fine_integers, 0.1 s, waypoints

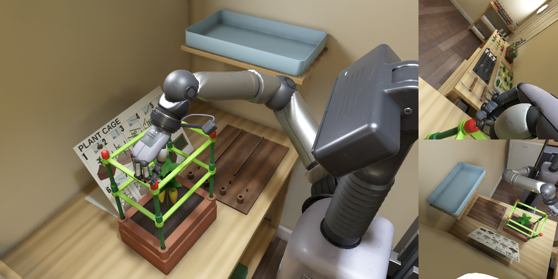R 423 58 1155, 2 3 -100, 19 98 4, 0, tips 13 39 102, 19 46 105, 5 44 104, -8 34 53. Base. Camera 87 392 1657, 39 -65 -65, -85 -52 1
42279,5800,115513,3030,31137,559,0,1325,3893,10188,1944,4572,10464,485,4406,10387,-842,3413,5290,0,0,0

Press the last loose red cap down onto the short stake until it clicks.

42288,5875,113306,3023,31160,509,494,1247,2965,10490,1951,4772,10603,563,4738,10532,-842,3404,5582,-21,2,-1
